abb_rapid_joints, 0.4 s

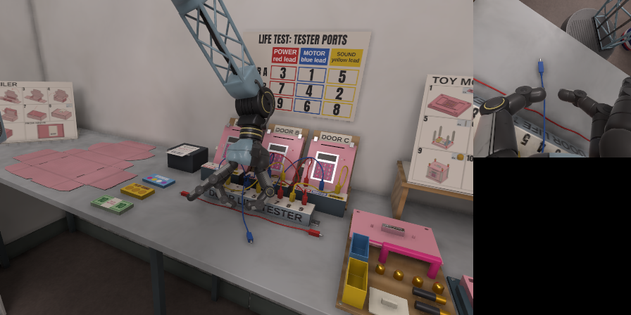R joints -57 65 -23 85 14 60 -136, 559 376 54, -22 -41 -88, -96 25 13, 20, tips 0 -23 158, 30 125 157, 0 20 160, -30 125 157. Torso joints 591. Base. Camera 375 -188 402, 27 90 -34, 96 -27 5
MoveAbsJ [-56.6,65.1,-23.4,85.5,13.6,59.5,-136.0], vmax, fine, tool0;
g_MoveTo 19.7;
Set_thumb [0.0,-22.6,157.7];
Set_index [30.3,125.0,156.7];
Set_middle [0.0,20.5,160.2];
Set_ring [-30.3,124.7,157.0];
Set_torso [590.7];
Set_base [0.0,0.0,0.0];

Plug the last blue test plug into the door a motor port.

MoveAbsJ [-60.1,72.4,-27.1,78.9,5.2,69.3,-137.3], vmax, fine, tool0;
g_MoveTo 19.5;
Set_thumb [0.0,-22.4,158.4];
Set_middle [0.0,20.4,160.3];
Set_ring [-30.3,125.0,156.8];
Set_torso [589.4];
Set_base [-0.1,0.2,0.0];
